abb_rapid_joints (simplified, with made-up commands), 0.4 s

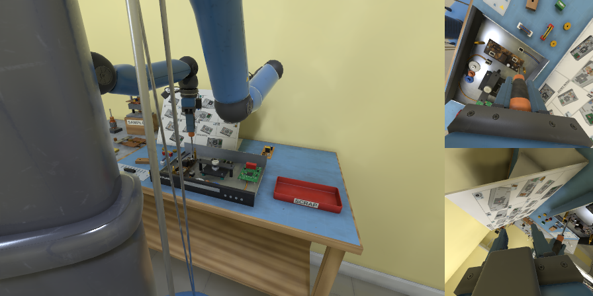R joints 45 13 95 54 -99 50, 516 -402 242, 59 54 -60, -75 8 -66, 50. L joints -50 36 60 0 -97 -53, 438 -216 162, -1 0 -100, 97 -23 -1, 30. Torso joints 793. Base. Camera -338 -132 436, 87 -24 -43, -26 -96 1
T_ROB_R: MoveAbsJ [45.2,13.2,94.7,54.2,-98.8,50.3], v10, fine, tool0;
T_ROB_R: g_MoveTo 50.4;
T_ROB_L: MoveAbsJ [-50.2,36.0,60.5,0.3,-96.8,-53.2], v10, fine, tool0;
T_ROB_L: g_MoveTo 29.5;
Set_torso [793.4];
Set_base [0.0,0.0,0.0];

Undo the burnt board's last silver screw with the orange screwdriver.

T_ROB_R: MoveAbsJ [45.2,13.3,94.6,54.1,-98.8,50.3], v10, fine, tool0;
T_ROB_L: MoveAbsJ [-50.2,35.7,60.4,-0.1,-96.1,-1.4], v10, fine, tool0;
T_ROB_L: g_MoveTo 0.1;
Set_base [-0.1,0.0,0.0];
